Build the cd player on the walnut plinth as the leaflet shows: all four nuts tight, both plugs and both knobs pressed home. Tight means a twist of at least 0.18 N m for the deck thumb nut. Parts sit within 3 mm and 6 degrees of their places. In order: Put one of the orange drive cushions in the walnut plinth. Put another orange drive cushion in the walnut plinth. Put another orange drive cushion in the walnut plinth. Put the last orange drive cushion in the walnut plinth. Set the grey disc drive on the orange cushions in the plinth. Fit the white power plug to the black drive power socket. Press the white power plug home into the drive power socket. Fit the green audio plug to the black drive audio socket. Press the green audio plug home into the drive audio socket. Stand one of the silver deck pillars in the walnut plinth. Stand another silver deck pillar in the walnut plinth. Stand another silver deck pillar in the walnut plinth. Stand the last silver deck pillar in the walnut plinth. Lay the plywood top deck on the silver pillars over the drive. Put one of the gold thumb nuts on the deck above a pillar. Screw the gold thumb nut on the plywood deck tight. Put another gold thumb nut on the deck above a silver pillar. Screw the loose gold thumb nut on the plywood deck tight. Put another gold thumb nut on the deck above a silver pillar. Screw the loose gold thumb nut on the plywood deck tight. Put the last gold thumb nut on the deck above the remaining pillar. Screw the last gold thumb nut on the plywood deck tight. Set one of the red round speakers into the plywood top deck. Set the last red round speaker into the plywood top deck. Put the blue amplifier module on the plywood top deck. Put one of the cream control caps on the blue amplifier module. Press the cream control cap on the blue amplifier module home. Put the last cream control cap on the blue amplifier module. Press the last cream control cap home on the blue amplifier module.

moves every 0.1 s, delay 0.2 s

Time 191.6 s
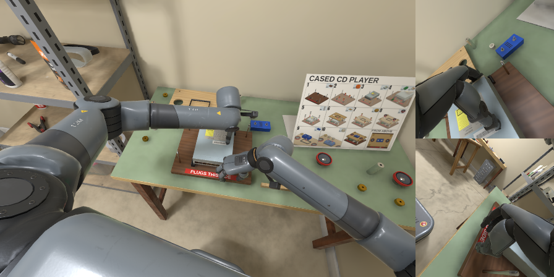C553 R519655324497600509400496507036t516520623i526573625m506573625r487540567e599602251 L520652372496596473486472405096t518510622i529396624m506395625r487460567e437580324

R484498498 L500501499m500497499
R484497504m500500499 Lm500494499
R488498511m500498499
R496499516
R501499517m500498500
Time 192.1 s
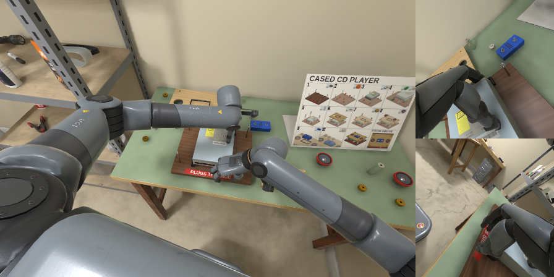C553 R514655324497599510400496508037t516520623i526573625m506576625r487540567e597603252 L521652373496596472486472405094t518510622i528402625m506396625r487460567e438580324

R502500510 Lt499498500
hold
hold
hold
hold
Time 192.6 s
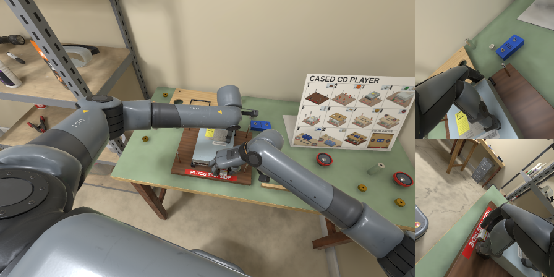C553 R513655330497599510400496508036t516520623i526573625m506573625r487540567e594602256 L521652373496596472486472405094t517509622i528403626m506393625r487460567e438580324

hold
Li499505501
hold
Lt500499501
Lt501499501
hold
Li500504501
Lt501498500
Li500503500
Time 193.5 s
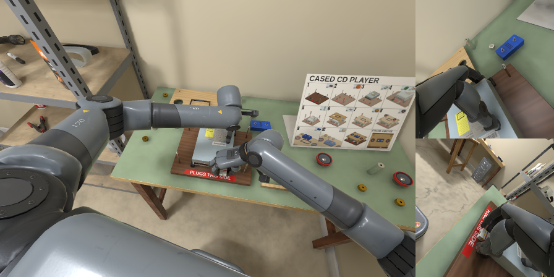C553 R513655330497599510400496508036t516520623i526573625m506573625r487540567e594602256 L521652373496596472486472405095t517510622i528404626m506393625r487460567e438580324

Li500502500
Li500501500
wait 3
Li500501500
hold
hold
Rt501504500i499494500m500495500
Rt501505500
Ri499494500m500495500
Rt500504500i500499499m500495500
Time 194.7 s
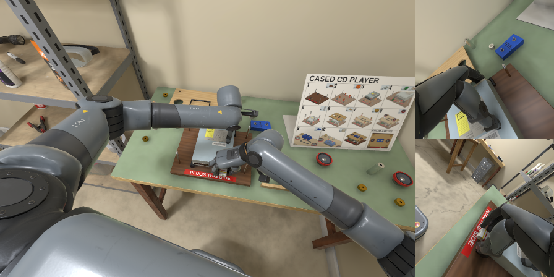C553 R513655330497599510400496508032t517522623i526571625m506571625r487540567e594602256 L521652373496596472486472405094t518510622i528404626m506393625r487460567e438580324

R500500501t500504500m500495500
Rm500497500
Rt500504500m500500499
Rt500502499i500499500m500498499 Li500502501
R500500500t500505498i500497499m500495498r500500498
Rt500509497i500495499m500493498r500500497 Lt499499500
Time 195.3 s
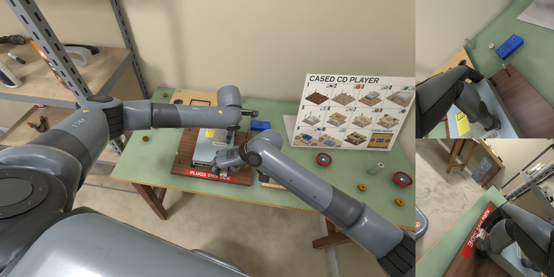C553 R513655330497599510400496508024t517527624i526569624m506567625r487540567e594602256 L521652373496596472486472405094t518509622i528403626m506393625r487460567e438580324

hold
Rr500500497 Li500501500
Rt501508498r500500497 Li500500499
Li500499499
Rr500500497
hold
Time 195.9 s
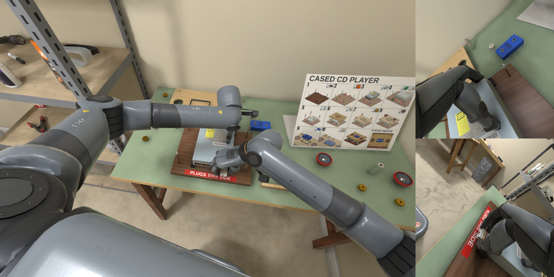C553 R513655330497599510400496508022t517528623i525567624m506566625r487541562e594602256 L521652373496596472486472405095t518510621i528403626m506393625r487460567e438580324

Li501494499
Rr500501497 Li501492499
Li501492499
hold
hold
Rr500501499
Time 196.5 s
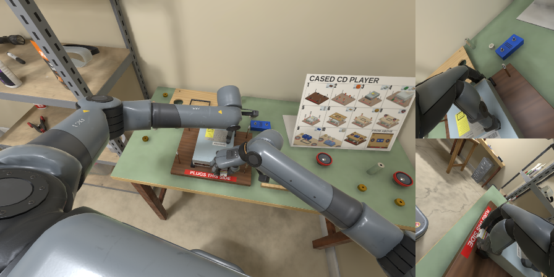C553 R513655330497599510400496508022t517528623i525567624m506566625r487541558e594602256 L521652373496596472486472405096t518510622i529395624m506393625r487460567e438580324

hold
hold
R500500499
R500500498
R500500497
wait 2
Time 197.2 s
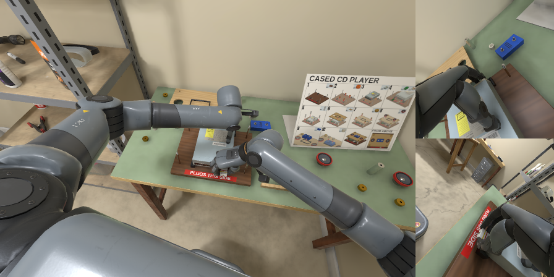C553 R513655330497599510400496508022t517528623i525567624m506566625r486542556e594602256 L521652373496596472486472405096t517510622i529394623m506393625r487460567e438580324

hold
hold
hold
hold
hold
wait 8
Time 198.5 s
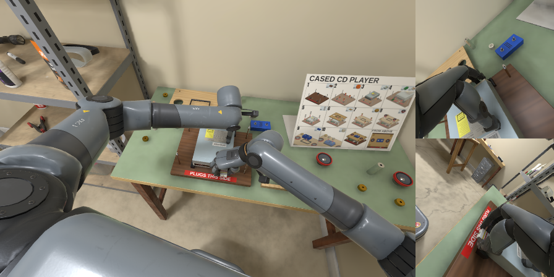C553 R513655329497599510400496508022t517528623i525567624m506566625r486542556e594602256 L521652373496596472486472405096t517510621i529394623m506393625r487460567e438580324

hold
hold
hold
hold
hold
hold
hold
hold
hold
hold
hold
hold
Rt502508498
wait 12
Rt501507499m500495499 L500498502
Rt500502500i500499500m500498500 L500494503
R500500501t500499500i500501500m500501500 L500489503
Rt500499500 L500485501t500503500
R500499500t500498500i500502500m500502500 L500479500t500504500
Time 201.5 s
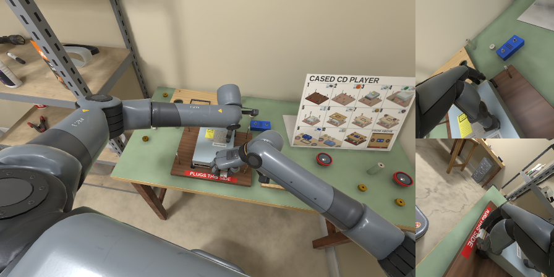C553 R513655329497599510400496508023t517527623i525567624m506566625r486542556e594602256 L521650373496596472486472405096t517509622i529394623m506393625r487460567e438580324

R500496499t500498500i500503500m500503500 L500475500
R499487496t500496500i500504500m500504500 L501473500e497486505
R499478493i500502500m500505500r500499503 L501476499
R499470494t500497500i500501500r500499505 L500480500
R500466497t500498500i500501500r500499505 L500486499
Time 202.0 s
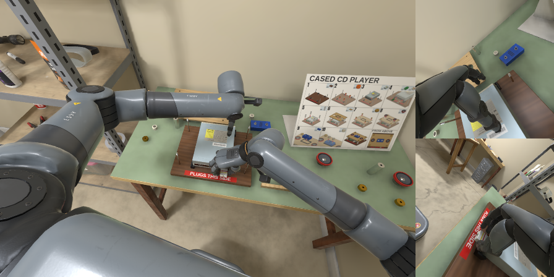C553 R513651328497599510400496508030t517524623i526571624m506570625r486542556e595602255 L521638373496596473486472405096t517513622i529394623m506393625r487460567e436575326

R500470500t500498500r500499506 L500492500
R500478500r500499505
R500488500r500499505
R500496500
hold
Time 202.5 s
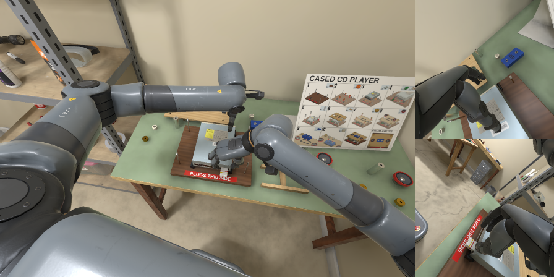C553 R513636327497599510400496508035t517521623i526573624m506573625r487540565e598598257 L521633373496596472486472405096t517513622i529394623m506393625r487460567e435572327

hold
hold
hold
hold
L500500500
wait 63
R517500497500499500500t500502500i500499500m500498499 L489489501502504500500
R535500493t500504500m500497499 L478477503503507499500
R546502490500499500500t501516497i500494499m500492497r500500498 L469472502505508499500
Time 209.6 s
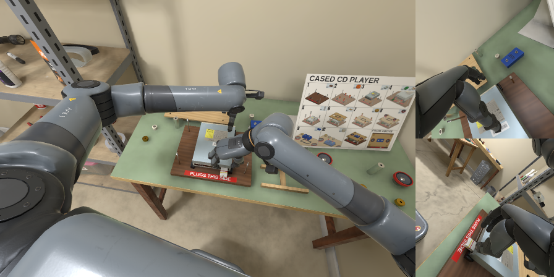C553 R513636326497599510400496508035t517521623i526573624m506573625r487540567e598598257 L521633373496596473485472405096t517513622i529394623m506393625r487460567e435572326

R550504489t500501500i500500501m500499500r500501500 L463471501506509499500
R552505489t500497501i500500501m500502501r500500501 L460471500507508498500
R551506490r500500501 L460471499508505497500e456476480
R550508490499502500500 L461470497509504497500
R551510489499503500500 L464468496509505497500
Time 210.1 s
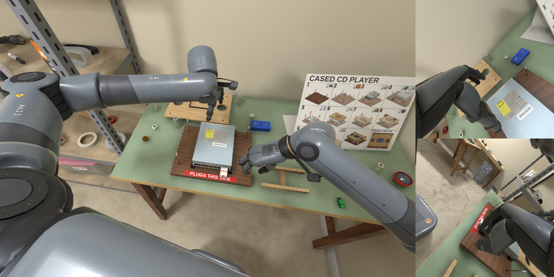C553 R539638322497599511400496507029t517525623i526571625m506570624r487540567e611593244 L502618374495599485470484406096t517513622i529394623m506393625r487460567e416564321

R551511489499503500500 L471470494507506497500
R551511489499503499500 L479476494505507498500
R550512488500503499500 L489487497503505499500
R550513488500502500500 L497496500
R551512489499501500500
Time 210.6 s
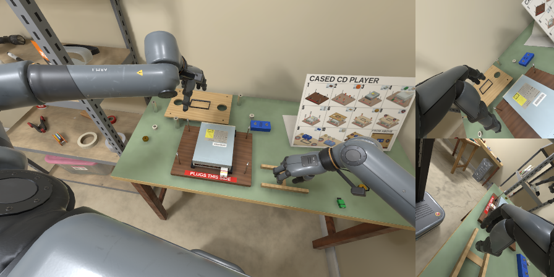C553 R567643317498599510401496512032t517523624i526571625m506571625r487540567e619587230 L486603372499600500460500408096t517513622i529394623m506393625r487460567e397550308

R551512489
R550511487499498500500 L500500500
R550510486500496500500
R550510487500495500500
R548510488499494499500 L499500500
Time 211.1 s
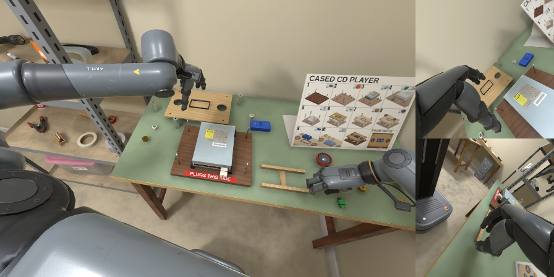C553 R595650310497599510401496511032t517523624i526571625m506571625r487540567e621582221 L486603372500600500460500409096t517513622i529394623m506393625r487460567e396549306

R542509490499493499500
R533509491500494500500
R519505495500497500500
hold
R500500500
